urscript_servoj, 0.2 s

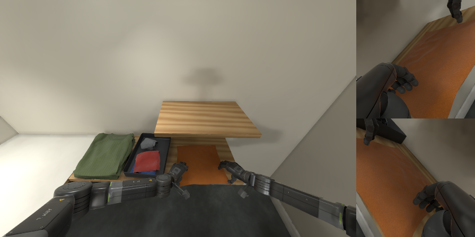R joints 36 62 -75 93 9 -6 56, 462 -276 27, 27 16 -95, 82 48 32, 66, tips 16 5 123, 21 86 125, 4 86 125, -13 87 122, -27 88 109. L joints 47 24 -92 92 -7 -44 76, 458 -27 22, 27 -15 -95, -82 48 -31, 75, tips 16 4 122, 21 -86 125, 4 -86 126, -12 -87 122, -28 -88 109. Torso joints 399. Base. Head 0 35. Camera 78 -1 708, 81 0 -58, 0 -100 0
servoj([0.6223, 1.0831, -1.3044, 1.6231, 0.1553, -0.0961, 0.9714]) # right
rq_move(80) # right
set_thumb([0.016, 0.005, 0.123]) # right
set_index([0.021, 0.086, 0.125]) # right
set_middle([0.004, 0.086, 0.125]) # right
set_ring([-0.013, 0.087, 0.122]) # right
set_little([-0.027, 0.088, 0.109]) # right
servoj([0.8288, 0.4201, -1.6031, 1.6037, -0.1179, -0.7637, 1.3288]) # left
rq_move(57) # left
set_thumb([0.016, 0.004, 0.122]) # left
set_index([0.021, -0.086, 0.125]) # left
set_middle([0.004, -0.086, 0.126]) # left
set_ring([-0.012, -0.087, 0.122]) # left
set_little([-0.028, -0.088, 0.109]) # left
set_torso([0.399])
set_base([0.000, 0.000, 0.0000])
set_head([0.0011, 0.6180])

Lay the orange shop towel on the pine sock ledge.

servoj([0.7784, 1.0943, -1.4948, 1.6282, 0.2423, -0.1308, 0.9620]) # right
rq_move(35) # right
set_thumb([0.018, -0.011, 0.120]) # right
set_middle([0.004, 0.087, 0.125]) # right
set_little([-0.027, 0.089, 0.109]) # right
servoj([0.8732, 0.4126, -1.6285, 1.6159, 0.0000, -0.8010, 1.2760]) # left
rq_move(59) # left
set_thumb([0.016, -0.003, 0.124]) # left
set_middle([0.004, -0.087, 0.126]) # left
set_little([-0.028, -0.089, 0.109]) # left
set_base([0.000, 0.000, -0.0004])
